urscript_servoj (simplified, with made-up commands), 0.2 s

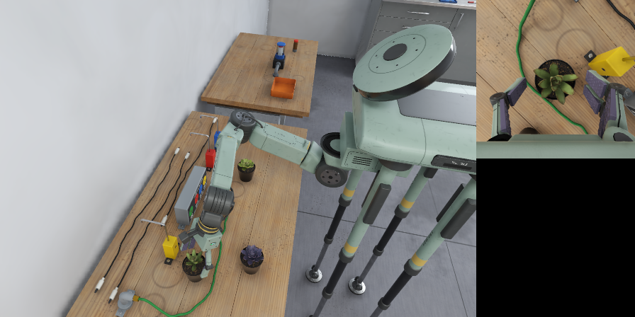R joints 9 105 -84 106 -89 80 54, 612 402 86, 24 24 -94, 72 -70 0, 98. Torso joints 619. Base. Camera 395 866 975, 15 -72 -68, -97 -22 2
servoj([0.1523, 1.8407, -1.4600, 1.8529, -1.5614, 1.3913, 0.9405])
rq_move(47)
set_torso([0.619])
set_base([0.000, 0.000, 0.0000])

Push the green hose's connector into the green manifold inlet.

servoj([0.1326, 1.8037, -1.5163, 1.8390, -1.6159, 1.3500, 0.9440])
